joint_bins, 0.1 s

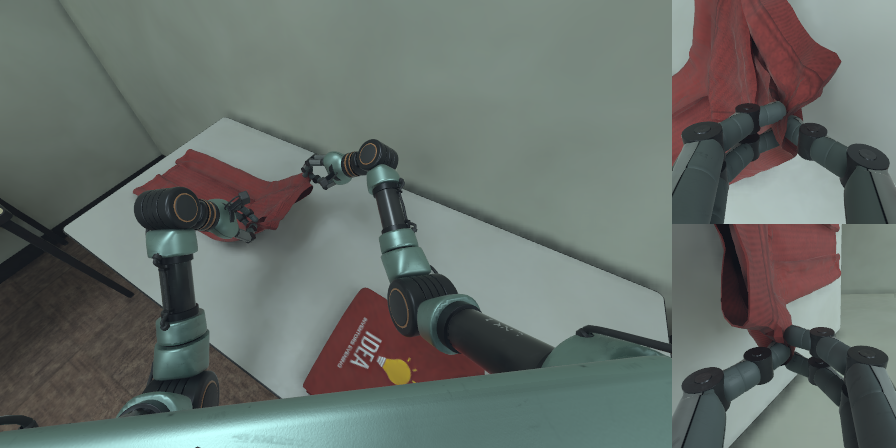R joints 32 -12 73 31 -71 -48, 683 11 175, 46 66 -59, 41 43 81, 0, tips 0 -4 141, 12 8 145, -12 7 144. L joints 10 0 119 19 -100 29, 526 164 173, 44 -32 -84, -86 -41 -29, 0, tips 0 6 142, 12 -7 144, -12 -7 145. Torso joints 718. Base. Head -6 54. Camera 127 -6 710, 58 -6 -81, -10 -100 0

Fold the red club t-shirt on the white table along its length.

128 129 133 129 121 133 0 128 128 128 128 128 128 128 128 128 127 126 134 125 126 130 0 128 128 128 128 128 128 128 128 128 128 128 128 128 128 128
